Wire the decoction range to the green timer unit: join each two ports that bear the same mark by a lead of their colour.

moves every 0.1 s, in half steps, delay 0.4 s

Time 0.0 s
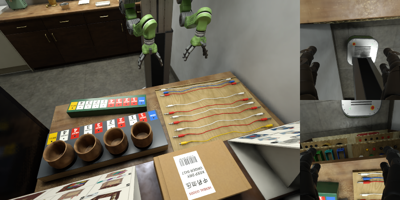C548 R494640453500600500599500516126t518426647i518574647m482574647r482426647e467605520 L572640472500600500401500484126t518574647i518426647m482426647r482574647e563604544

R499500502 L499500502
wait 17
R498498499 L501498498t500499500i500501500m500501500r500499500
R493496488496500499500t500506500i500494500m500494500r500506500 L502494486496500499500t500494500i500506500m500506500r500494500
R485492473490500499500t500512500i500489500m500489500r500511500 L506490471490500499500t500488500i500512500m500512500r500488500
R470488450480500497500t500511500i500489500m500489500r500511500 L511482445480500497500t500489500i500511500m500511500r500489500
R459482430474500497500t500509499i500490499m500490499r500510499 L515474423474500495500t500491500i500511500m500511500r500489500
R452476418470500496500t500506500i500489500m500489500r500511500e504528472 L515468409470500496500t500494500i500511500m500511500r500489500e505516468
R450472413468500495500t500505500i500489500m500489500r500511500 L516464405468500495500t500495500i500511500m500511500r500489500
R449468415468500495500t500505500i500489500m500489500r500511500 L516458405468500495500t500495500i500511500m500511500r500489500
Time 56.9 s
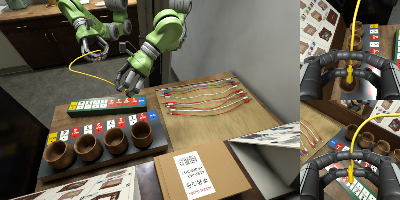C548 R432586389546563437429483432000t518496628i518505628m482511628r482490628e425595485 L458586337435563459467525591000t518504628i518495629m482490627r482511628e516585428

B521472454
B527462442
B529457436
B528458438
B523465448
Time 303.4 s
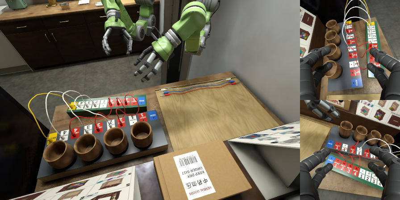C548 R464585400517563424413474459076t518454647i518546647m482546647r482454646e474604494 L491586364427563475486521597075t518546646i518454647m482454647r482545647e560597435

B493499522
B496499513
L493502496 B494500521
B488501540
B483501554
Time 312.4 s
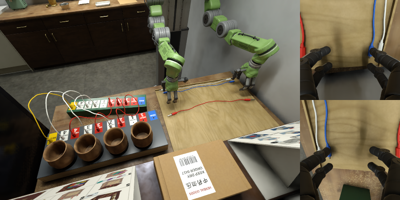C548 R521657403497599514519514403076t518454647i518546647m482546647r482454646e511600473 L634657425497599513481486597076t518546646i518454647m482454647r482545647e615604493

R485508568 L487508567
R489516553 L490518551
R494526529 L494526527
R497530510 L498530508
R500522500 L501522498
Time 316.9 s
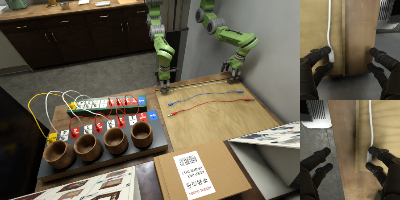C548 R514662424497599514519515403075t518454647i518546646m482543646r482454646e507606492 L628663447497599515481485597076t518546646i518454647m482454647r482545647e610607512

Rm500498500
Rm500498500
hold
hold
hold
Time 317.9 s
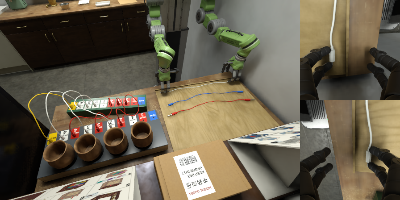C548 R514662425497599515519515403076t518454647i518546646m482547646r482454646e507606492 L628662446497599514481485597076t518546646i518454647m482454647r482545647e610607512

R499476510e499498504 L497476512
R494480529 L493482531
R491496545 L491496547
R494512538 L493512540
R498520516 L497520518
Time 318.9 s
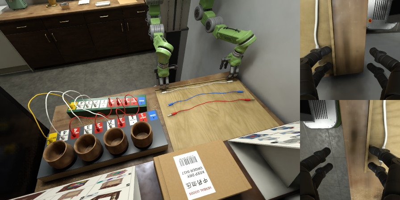C548 R513662432497599514519515403076t518454647i518546646m482547647r482454646e507608499 L627662454497599514481486597076t518546646i518454647m482454647r482545647e608608519

R506500471 L506500471
R507500467 L507500469
R507500469 L507500469
R504498478 L504498478
R503494490 L501492490
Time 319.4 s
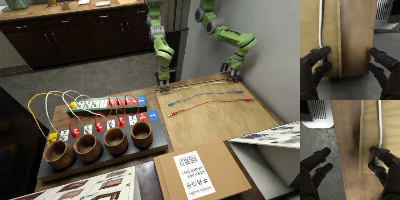C548 R514664426497599515519515403075t518454647i518546646m482547647r482454646e507608493 L628664449497599514481485597074t518546646i518455647m482454647r482545647e610608513

R501476498 L500476500
R499458496496500499500 L501460496496500499500
R496452472488500499500 L511452476488500497500
R492454446478500496500 L520454452478500496500
R491460435474500495500 L523460440474500495500
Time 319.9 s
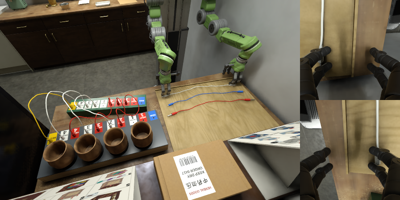C548 R515663420497599515519515403075t518454647i518546646m482546647r482454646e508606488 L629663442497599515481485597075t518546646i518454647m482454647r482545647e611606508

R492468442476500495500 L522466446476500495500
R495480465484500498500 L513478468484500498500
R497490489 L505490491
hold
hold
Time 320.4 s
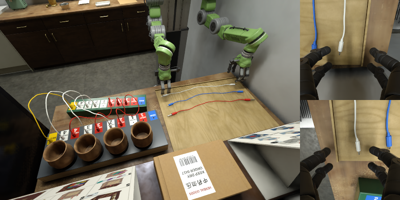C548 R514652409500600500519500402075t518454647i518546646m482546647r482454646e507604484 L633652432500600500480500598076t518546646i518454647m482454647r482545647e612603505

hold
hold
R501500502
R501500502
hold
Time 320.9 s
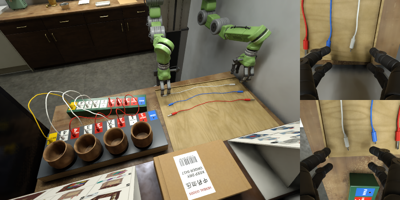C548 R513650405500600495519495402075t518454647i518546646m482546647r482454646e507604484 L634650429501600495481505598076t518546646i518454647m482454647r482545647e613604505

hold
R501500504500498500500t500505496i500494496m500494496r500506495 L499500502t500494495i500505495m500506495r500495494
R505504505t500509490i500489488m500489488r500512487 L498504501500502500500t500490490i500511488m500511488r500489487
R507506504500498500500t500512486i500487485m500487485r500513485 L493506502502504501500t500488486i500513485m500513485r500488485
R509508505500496500500t500511489i500489489m500489489r500511490 L491508504502504501500t500489489i500511489m500511489r500489490
R509508507t500508494i500490495m500489495r500510496 L491508502500504500500t500493494i500510495m500510495r500489495
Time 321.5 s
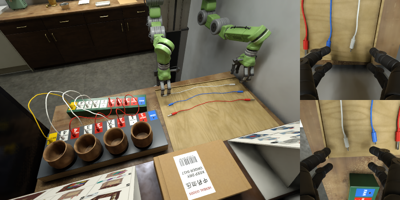C548 R513651405500600496519496402075t518455647i518546646m482546646r482455646e507604484 L634650429501600495481505598075t518546646i518454647m482454646r482545647e613604505

R508508508502496501500t500504497i500490498m500490498r500510498 L491510502500504500500t500496498i500510499m500510499r500490499
R509508507502496501500t500503498i500488499m500489499r500512499 L491508504501504498500t500497499i500512499m500512499r500489499
R509508507t500504500i500495500m500495500r500505500 L491508504502504499500t500495500i500506500m500505500r500495500
R509510507500496500500t500506500i500495500m500495500r500505500 L491508502502504501500t500494500i500505500m500505500r500495500
R509508507t500506500i500496500m500496500r500503500 L491508502500506500500t500494500i500504500m500504500r500496500
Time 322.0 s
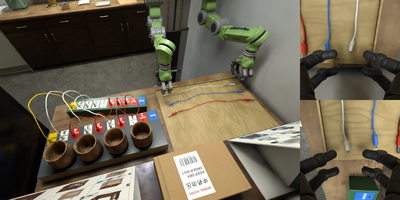C548 R515653406500600496522496403039t518472632i518527631m482527631r482474631e508605485 L632653429500600496484504599040t518529631i518473631m482473631r482526631e612605505

R509508505502496501500 L491508502500506500500
R509508505t500504500 L491508502t500496500
R509508507500496500500t500504500m500499500 L493508502502504501500t500496500
R509510507500496500500t500502500 L493510502502504501500t500501500
R509508507502496501500t500503498i500494497m500494497r500506497 L491508502500504500500t500498498i500505497m500505497r500494497
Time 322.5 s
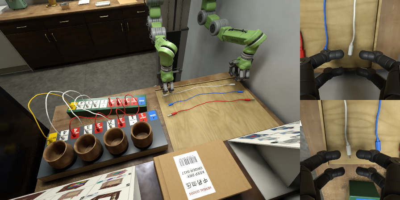C548 R518655407500600497525497403022t518479631i518517631m482517631r482483630e509606485 L630655429501600497488503599022t518521631i518483631m482483631r482517631e611606505

R509508507502496501500t500502500i500500501m500499500r500501500 L491508504500504500500t500498500i500499500m500500501r500500501
R509508507501496498500t500503499i500496498m500496498r500504498 L491508504500506500500t500496499i500503499m500503499r500497499
R509508507501496498500t500501501i500503501m500503501r500497501 L491508502502506501500t500498501i500498501m500498501r500503501
R507506506500496500500 L491508502
R509508505r500497502 L491510502500504500500i500498501
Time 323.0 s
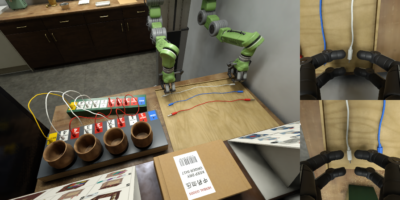C548 R520658409500600498529499404014t518483630i518513629m482513629r482486629e509607485 L628658429500600498492502600015t518518630i518486629m482487629r482513629e610607505

R509510505502498501500m500501501r500499501 L491510504500504500500
R509508507502496501500 L491508502502504501500
R509508507 L493508502502504501500
R509512507500496500500 L493512502500504500500
R505520505 L495520503500504500500
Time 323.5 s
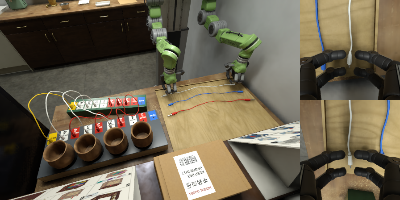C548 R522660410500600499531499405015t518485631i518515630m482516630r482484630e510608486 L626661429500600499496501600014t518515631i518485630m482485630r482516630e609608505

R503528505 L495528503
R501532502 L498532501
R499528502 L499530502
R499520502 L499520502
R499512502 L499512502
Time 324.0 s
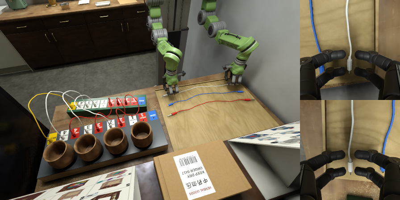C548 R524664411500600500534500406015t518485631i518516630m482516631r482484631e511611487 L624665429500600500499500600014t518515631i518485630m482485630r482516630e609610505

R499506502
hold
Rt500499500 Lt500501500
L499502502
Rt500503500i500498500m500497500r500503500 Lt500497500i500502500m500502500r500498500
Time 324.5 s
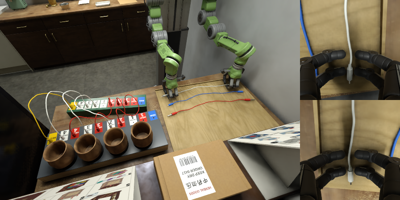C548 R524670411500600500534500406015t518485630i518516630m482516631r482484630e511613487 L624670429500600500499500600014t518515630i518485630m482485630r482516630e609612505

Rt500505500i500495500m500495500r500505500 Lt500495500i500505500m500504500r500496500
hold
Rt500503500i500495500m500495500r500505500 Lt500496500i500505500m500504500r500496500
Rt500503500i500495500m500500501r500500501 Li500505500m500502500r500495500
Rt500503500i500495500m500501500r500499500 Lt500497500i500505500m500499500r500501500
Rt500503500i500495500 Lt500497500i500505500r500501500
Rt500504500i500495500 Lt500496500i500505500
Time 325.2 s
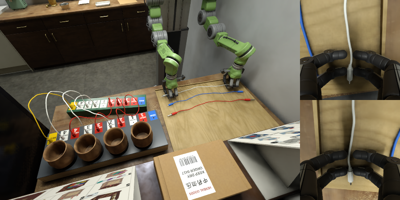C548 R524670411500600500534500406006t518489630i518512630m482513631r482487631e511613487 L624670429500600500499500600006t518511630i518488630m482488630r482513630e609612505

Ri500495500 Lt500496500i500505500
Rt500504500i500494500 Lt500501500i500503500
Rt500504496i500492495m500493496r500507496 Lt500491493i500515490m500515492r500485492
Rt500514489i500478483m500478486r500522486 Lt500481484i500528475m500528479r500472479
Rt500523479i500468468m500468473r500531473 Lt500475478i500534464m500533469r500466469
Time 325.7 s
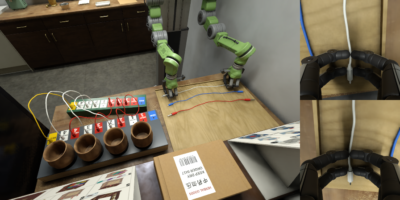C548 R524670410500600500534500406000t518492631i518507631m482513631r482487631e511612487 L624670429500600500499500600000t518508631i518492631m482487630r482513630e609612505

Rt500524478i500466464m500467470r500533470 Li500533466m500533470
Ri500466466 L499498504t501478481i500533468m500533471r500468472
R499492504t501522481i500467468r500532472 L499492504
R499486502m500467472 L499486502
R499472502e502496494 L499472502t500478481
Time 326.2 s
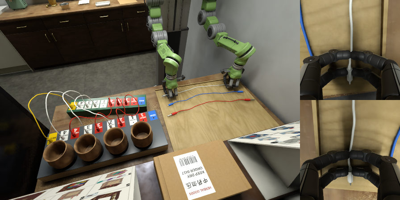C548 R524671410500600500534500406000t518495629i518504629m482510629r482490628e511613487 L624671429500600500499500600000t517505628i518496629m482490628r482510628e609612505

R499458502i500467467m500467471e500490494 L498456499
R500442500499502498500e500478494 L493442496498498501500e501486490
R502434501498506493500e497474495 L486434490496496505500t500478480e502486486
R502434501494512486500e491476502 L471436479494492513500i500533467e501494488
R503434497491518479500 L453432466490486520500
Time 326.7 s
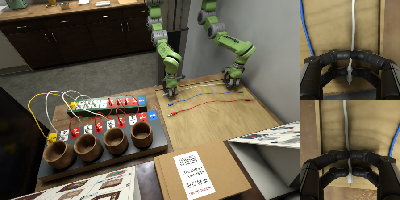C548 R524667411500600500534500406000t519495629i518505629m482510629r482490628e511612487 L624667429500600500499500600000t519506629i518495629m482490628r482510628e609610505

R503436497491520473500 L445432460487484523500
R502432494489522472500 L444428455487482525500
R500428492487524471500 L445428453486482527500
R499424489487524471500e490492506 L445424451484482527500e501456482
R497422487489524472500e482488503 L450422450484484527500e500474492
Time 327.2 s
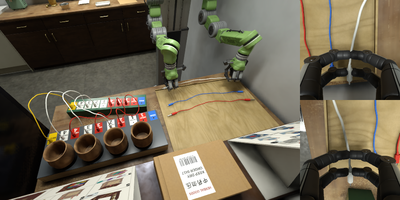C548 R525650410511599494524492403000t519495629i518505629m482510629r482490628e508605488 L616650423490599494492506599000t519505629i518495629m482490628r482510628e609605501

R494420486489522472500e484490500 L451420451484484527500
R490418485489522472500e483500493 L454418450486482527500e501466475
R488416484487522471500 L456416450487482525500e500460479
R485414485487522471500e481494493 L460414451485484525500
R481412486489522472500e482494491 L462414452485484525500
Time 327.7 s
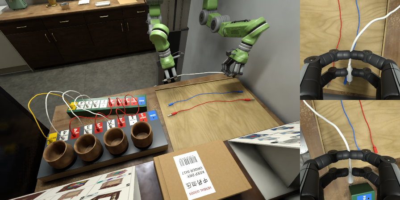C548 R526631406533592479499478402000t519495629i518505629m482510629r482490628e503602491 L602631410469593478474514595000t519505629i518495629m482490628r482510628e609596496

R478410483489522474500e481490486 L465410453485482525500
R476408483489522474500 L470406452485482525500
R473410484489522474500 L471410455485484525500
R473412486489522474500 L475412458485486523500
R478430490491516481500 L482430468489488518500
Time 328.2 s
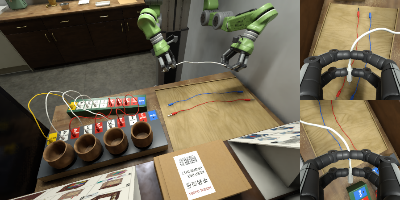C548 R522608401549578461473472408000t519495629i518505629m482510629r482490628e498601489 L590608395455580461456518588000t519505629i518495629m482490628r482510628e608587490

R483450493493512488500 L488450478492490512500
R492474498496506493500 L495474488
Re494510484 L501490498497498503500
Re496512484
hold
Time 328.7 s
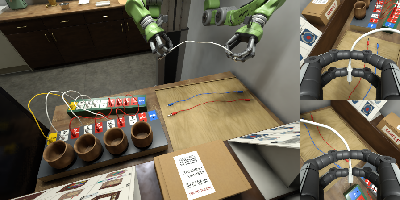C548 R516587396555563446452472417000t519495629i518505629m482510629r482490628e494596488 L583587384447566447442517579000t519505629i518495629m482490628r482510628e608581485

hold
hold
hold
L501498504
R501498504
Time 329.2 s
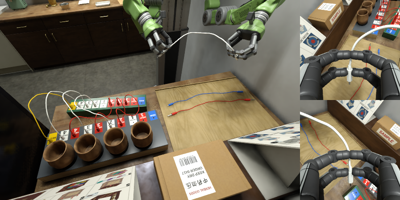C548 R515585396556562444450472418000t519495629i518505629m482510629r482490628e494597487 L583585382446564445440517578000t519505629i518495629m482490628r482510628e608581485

L501498504
hold
L501498504
hold
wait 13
Lt499477480
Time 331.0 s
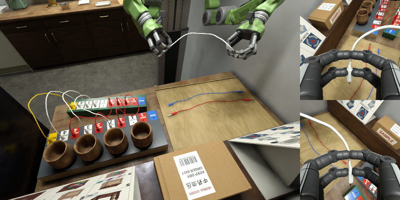C548 R515585396556562444450472418000t519495629i518505629m482510629r482490628e494597487 L583585383446564445440517578000t519505629i518495629m482490628r482510628e608581485

hold
hold
hold
Lt501478481
Lr500468472
hold
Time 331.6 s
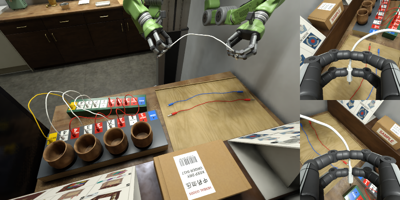C548 R515585396556562444450472418000t519495629i518505629m482510629r482490628e494597487 L583585383446564445440517578000t517505629i518495629m482490628r482510628e608581485

hold
Lt501478480
hold
R501498502
Li500534466
